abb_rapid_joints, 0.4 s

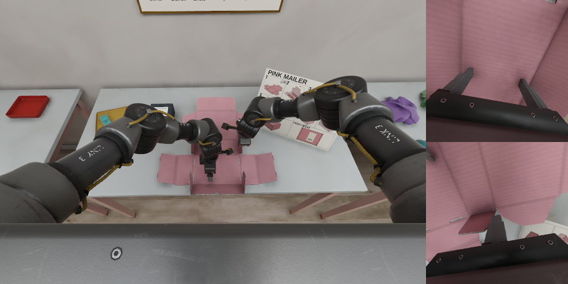R joints 71 11 -121 71 -42 -25 59, 592 -132 85, 36 0 -93, 93 1 36, 0. L joints 62 -8 -122 53 -52 -8 67, 462 12 15, 0 0 -100, -100 -1 0, 99. Torso joints 929. Base. Head 0 59. Camera 117 0 829, 52 0 -86, 0 -100 0
T_ROB_R: MoveAbsJ [71.5,10.8,-120.8,70.6,-41.6,-25.2,59.3], vmax, fine, tool0;
T_ROB_R: g_MoveTo 0.0;
T_ROB_L: MoveAbsJ [61.7,-8.2,-121.7,53.3,-52.4,-7.6,67.3], vmax, fine, tool0;
T_ROB_L: g_MoveTo 99.2;
Set_torso [928.9];
Set_base [0.0,0.0,0.0];
Set_head [0.0,59.0];

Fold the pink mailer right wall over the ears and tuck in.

T_ROB_R: MoveAbsJ [71.4,15.2,-121.6,88.6,-42.7,-41.3,67.4], vmax, fine, tool0;
T_ROB_R: g_MoveTo 1.2;
T_ROB_L: MoveAbsJ [60.8,-8.6,-122.3,51.3,-51.5,-7.1,66.3], vmax, fine, tool0;
T_ROB_L: g_MoveTo 99.4;
Set_base [-0.1,0.0,0.0];
